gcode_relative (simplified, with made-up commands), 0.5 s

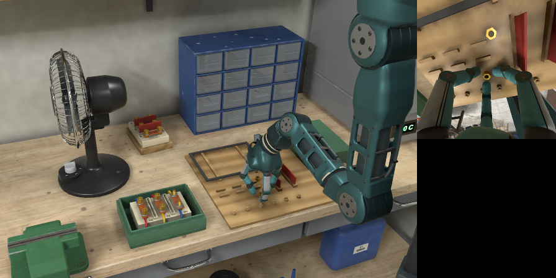R 341 -95 26, 0 0 -100, -98 -19 0, 27, tips 0 -22 152, 19 11 152, -19 11 152. Base. Camera -112 836 833, 48 -70 -53, -82 -57 2

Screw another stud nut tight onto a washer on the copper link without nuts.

G91 G1 X0.0 Y-0.1 Z-0.6 A0.0 B0.0 C0.0 S16.2
M100 (thumb) 0.0 5.4 -0.1
M100 (index) -5.5 -3.3 -0.1
M100 (middle) 5.9 -2.5 -0.1
